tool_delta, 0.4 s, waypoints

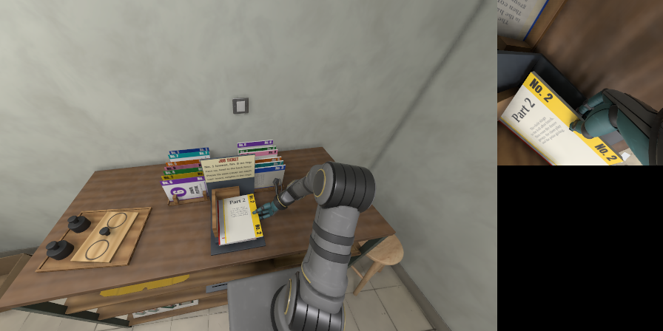R 29 640 396, -96 25 -13, 25 97 3, 0, tips 13 33 104, 18 46 105, 3 46 105. Base. Camera 695, 0 67 74, 100 0 0

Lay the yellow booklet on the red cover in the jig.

R500509503497500500499t506539474i497476486m501488493 B500500500
